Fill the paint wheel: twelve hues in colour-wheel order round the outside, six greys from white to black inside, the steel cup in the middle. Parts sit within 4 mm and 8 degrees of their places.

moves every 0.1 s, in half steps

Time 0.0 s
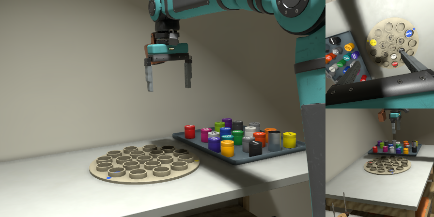C510 R504532520500600500408500460110

R500498498500500500460
R502500504500498500460
R505504516500492500460
R510510537500484500475
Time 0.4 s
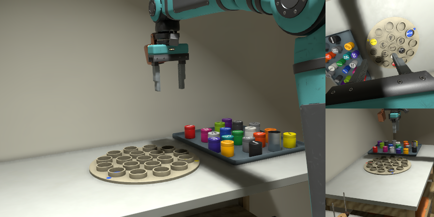C510 R504533522500600500409500458060

R515516555500474500500
R520522569500466500500
R522524573500458500500
R520526573500456500500
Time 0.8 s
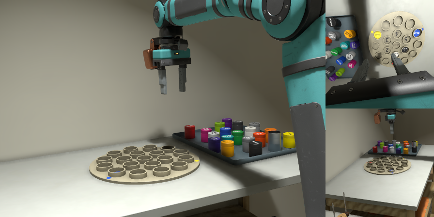C510 R507537534500600500420500440060

R520524571502454500500
R518524567502456500500
R518524565500456500500
R516526561500456500500
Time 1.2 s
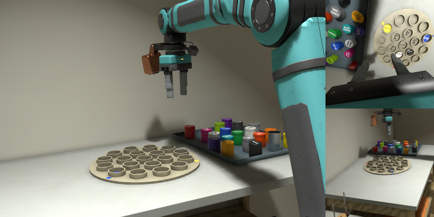C510 R511542546500600500439500421060

R516526561500454500500
R515526559500454500500
R517526559500456500500
R515528559500456500500
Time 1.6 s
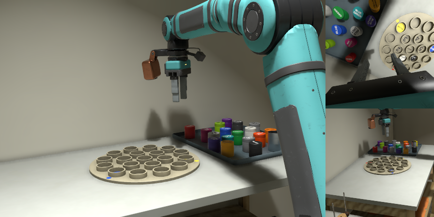C510 R513547556500600499463499407060

R515528559502456500500
R515528559502454500500
R517530559502454500500
R517530559500456500500
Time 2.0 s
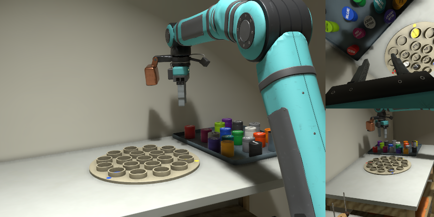C510 R516552567500600500490500401060

R517534559500456500500
R516534561500456500500
R516536563500454500500
R518538569500456500500
